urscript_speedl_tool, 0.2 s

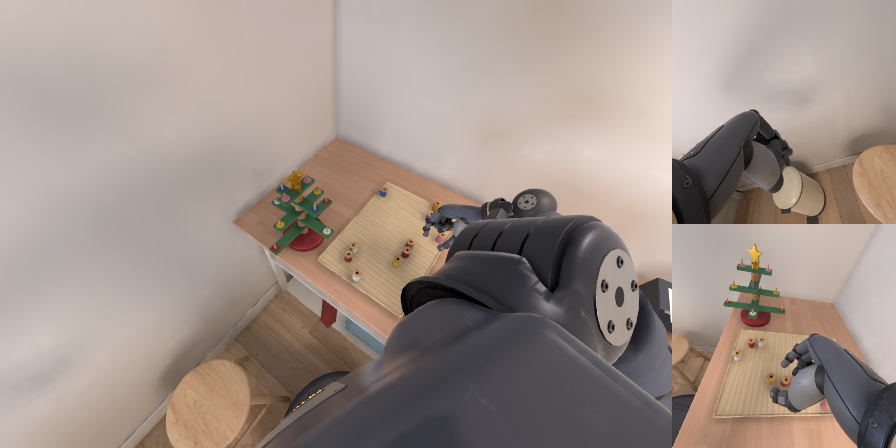R 254 568 364, -35 91 -24, -55 1 84, 21, tips 15 21 124, 15 72 125, 7 44 74, -10 40 66, -21 39 60. L -499 664 -117, -24 97 10, 88 26 -41, 0, tips 21 -44 80, 18 -48 125, 6 -43 74, -10 -40 66, -22 -39 60. Base. Head -40 54. Camera 783, 0 81 59, 100 0 0

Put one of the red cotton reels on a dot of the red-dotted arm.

speedl(in_tool([0.001, 0.001, -0.004, 0.00, 0.00, 0.00]), a=5) # right
rq_move(199) # right
set_thumb([0.000, 0.000, 0.000]) # right
set_index([0.000, 0.000, 0.000]) # right
set_middle([0.000, 0.000, 0.000]) # right
set_ring([0.000, 0.000, 0.000]) # right
set_little([0.000, 0.000, 0.000]) # right
speedl(in_tool([-0.005, 0.003, -0.001, 0.00, 0.00, 0.00]), a=5) # left
rq_move(255) # left
set_thumb([0.000, 0.000, 0.000]) # left
set_index([0.000, 0.000, 0.000]) # left
set_middle([0.000, 0.000, 0.000]) # left
set_ring([0.000, 0.000, 0.000]) # left
set_little([0.000, 0.000, 0.000]) # left
set_base([0.000, 0.000, 0.53])
set_head([0.00, 0.00])
